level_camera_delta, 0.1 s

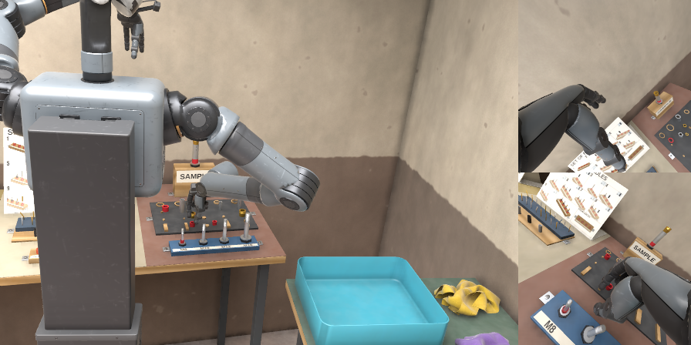R -143 787 1498, -14 99 -4, -47 -3 88, 14, tips 17 25 124, 25 68 125, 6 43 74, -13 40 66. L -367 300 1663, 0 100 0, 11 0 -99, 96, tips 17 13 122, 29 -106 123, 6 -107 125, -18 -107 121. Camera 875, 3 38 92, 100 -9 0

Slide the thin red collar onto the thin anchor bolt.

R525493546500500499501t500500500i500500500m500500500r500500500 L500500501500500500500
